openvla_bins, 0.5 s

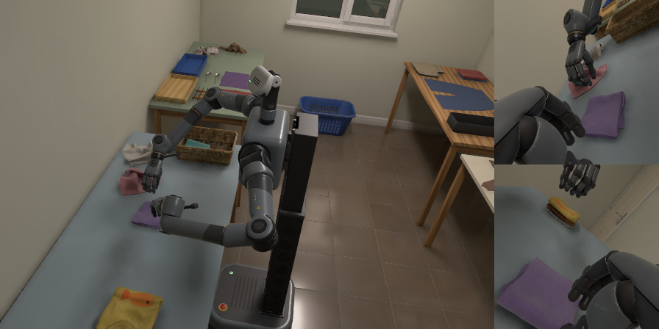R -436 112 1880, -14 92 36, -17 33 -93, 28, tips 17 25 124, 26 69 124, 6 69 125, -15 69 121. L -331 209 1603, -18 71 68, 49 67 -56, 27, tips 17 -25 124, 25 -68 125, 6 -69 125, -15 -69 121. Base. Camera 2098, 9 -82 -57

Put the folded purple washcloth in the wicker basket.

131 136 126 129 126 128 121 128 119 128 128 137 129 128 137 128 127 137 128 128 128 128 128 128 128 71 128 128 128 128 128 128 128 128 128 128 128 128 128 128 128
